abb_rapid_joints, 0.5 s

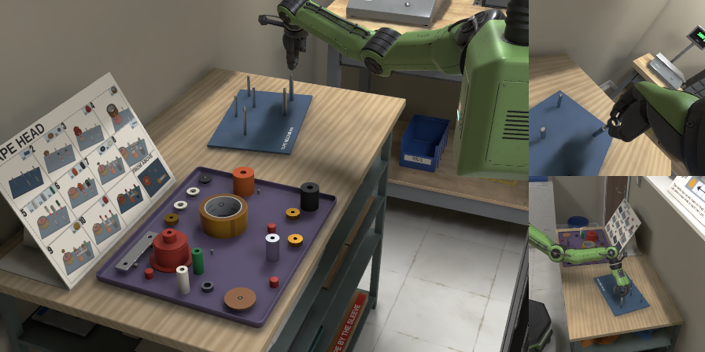R joints 48 48 47 -83 55, 511 -683 129, 0 0 -100, 3 -100 0, 16, tips 15 31 124, 24 63 126, 6 62 126, -10 43 56. Torso joints 687. Base. Camera 290 1133 918, 14 -83 -54, -99 -16 -2
MoveAbsJ [48.4,47.8,47.0,-83.0,55.2], vmax, fine, tool0;
g_MoveTo 16.1;
Set_thumb [14.6,31.3,124.5];
Set_index [24.2,62.5,125.6];
Set_middle [5.9,62.3,125.8];
Set_ring [-10.2,43.1,55.6];
Set_torso [686.6];
Set_base [0.0,0.0,0.0];

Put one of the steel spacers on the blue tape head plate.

MoveAbsJ [48.2,47.3,45.4,-80.9,54.8], vmax, fine, tool0;
g_MoveTo 1.4;
Set_thumb [14.7,45.4,120.5];
Set_index [22.7,55.6,123.5];
Set_middle [5.7,55.6,122.6];
Set_ring [-10.2,42.9,55.7];
Set_base [-0.1,0.0,0.0];
